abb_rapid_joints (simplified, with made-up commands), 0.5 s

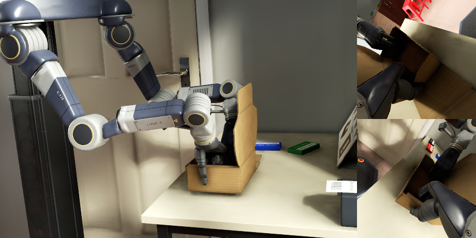R joints -9 41 -10 55 39 -93 -82, 507 -1 46, 1 -8 -100, -22 97 -8, 6, tips 15 32 125, 22 53 122, 5 53 121, -11 47 64, -21 40 55. L joints 47 30 -51 78 52 -81 -90, 504 219 22, 26 14 -96, -6 99 13, 0, tips 18 -40 124, 21 -55 127, 3 -50 122, -10 -40 66, -22 -39 60. Torso joints 587. Base. Camera 1123 -1117 498, -52 83 -21, 86 51 -7
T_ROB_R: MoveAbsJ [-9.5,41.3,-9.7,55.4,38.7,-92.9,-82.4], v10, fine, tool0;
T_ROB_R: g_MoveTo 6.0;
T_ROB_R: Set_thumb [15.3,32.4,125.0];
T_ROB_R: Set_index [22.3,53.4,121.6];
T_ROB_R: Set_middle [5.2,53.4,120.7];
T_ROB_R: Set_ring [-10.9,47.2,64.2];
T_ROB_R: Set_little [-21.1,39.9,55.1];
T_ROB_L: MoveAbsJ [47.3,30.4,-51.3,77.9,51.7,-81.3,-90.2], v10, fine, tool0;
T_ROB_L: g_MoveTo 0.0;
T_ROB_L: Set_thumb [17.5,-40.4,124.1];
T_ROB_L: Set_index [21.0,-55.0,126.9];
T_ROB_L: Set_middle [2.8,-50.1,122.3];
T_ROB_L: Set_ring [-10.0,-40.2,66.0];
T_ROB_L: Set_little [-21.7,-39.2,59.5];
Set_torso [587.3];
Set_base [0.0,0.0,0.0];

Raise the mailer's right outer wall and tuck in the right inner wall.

T_ROB_R: MoveAbsJ [-4.5,40.8,-0.1,47.0,54.6,-94.2,-95.4], v80, fine, tool0;
T_ROB_R: g_MoveTo 0.0;
T_ROB_R: Set_thumb [16.3,45.6,121.5];
T_ROB_R: Set_index [23.1,60.5,124.6];
T_ROB_R: Set_middle [6.1,58.8,122.8];
T_ROB_R: Set_ring [-10.8,45.7,61.1];
T_ROB_R: Set_little [-21.4,41.8,51.5];
T_ROB_L: MoveAbsJ [47.1,30.0,-51.5,75.6,51.3,-80.1,-91.3], v20, fine, tool0;
T_ROB_L: g_MoveTo 0.2;
T_ROB_L: Set_thumb [17.7,-58.0,116.6];
T_ROB_L: Set_index [21.8,-57.9,127.8];
T_ROB_L: Set_middle [4.3,-42.4,118.6];
T_ROB_L: Set_ring [-9.8,-39.9,66.6];
T_ROB_L: Set_little [-21.1,-39.2,60.4];
Set_base [0.1,-0.3,-0.1];
